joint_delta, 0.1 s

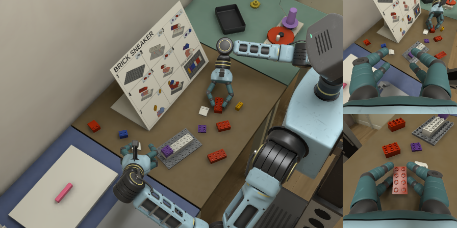R joints 28 28 -35 79 92 -92 -1, 410 -75 31, -38 73 -58, 89 46 -1, 25, tips 19 -19 131, 19 21 131, -19 23 131, -19 -23 131. L joints 0 45 26 106 -84 90 -143, 457 337 209, 41 -71 -57, -86 -50 1, 44, tips 19 30 131, 19 -30 131, -19 -31 131, -19 30 131. Torso joints 723. Base. Camera -39 832 1446, 34 -45 -83, -82 -58 -2

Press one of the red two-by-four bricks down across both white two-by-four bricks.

R500500500501499501501490t500506500i500495500m500501500r500499500 L500500500500500500500501t500500500i500499500m500500500r500500500
